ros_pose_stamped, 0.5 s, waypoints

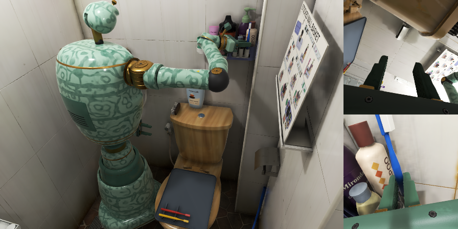R 525 -525 780, 70 -69 -18, -71 -71 -1, 11. L 263 -31 215, 16 -99 1, 26 5 96, 45. Base. Camera -608 -885 1228, 64 49 -60, 56 -83 -7
right_pose: {position: {x: 0.5245, y: -0.5250, z: 0.7798}, orientation: {x: 0.708, y: -0.296, z: 0.594, w: 0.242}}
right_gripper: {position: 0.0105}
left_pose: {position: {x: 0.2626, y: -0.0314, z: 0.2149}, orientation: {x: 0.689, y: 0.151, z: -0.038, w: 0.708}}
left_gripper: {position: 0.0448}
base: {forward: 0.0000, left: 0.0000, turn_left: 0.000}

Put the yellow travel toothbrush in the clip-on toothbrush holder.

right_pose: {position: {x: 0.5070, y: -0.5087, z: 0.7827}, orientation: {x: 0.711, y: -0.297, z: 0.590, w: 0.241}}
right_gripper: {position: 0.0255}
left_pose: {position: {x: 0.2626, y: -0.0313, z: 0.2148}, orientation: {x: 0.689, y: 0.151, z: -0.038, w: 0.708}}
